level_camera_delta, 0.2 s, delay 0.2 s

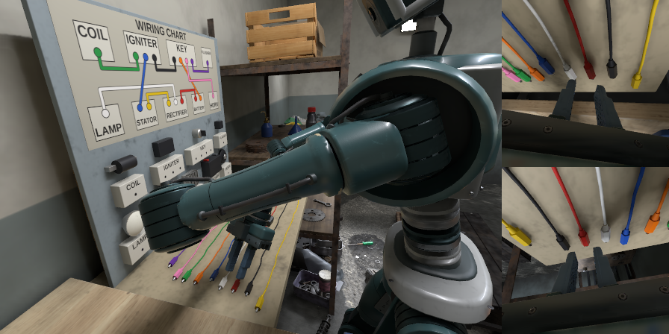R 121 425 1055, 19 82 54, -95 1 31, 24. L -63 423 488, -41 82 -40, 70 1 -71, 28. Base. Camera 471, -2 32 95, 100 6 0

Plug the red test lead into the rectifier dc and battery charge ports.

R499518500 L499519499 B500500500
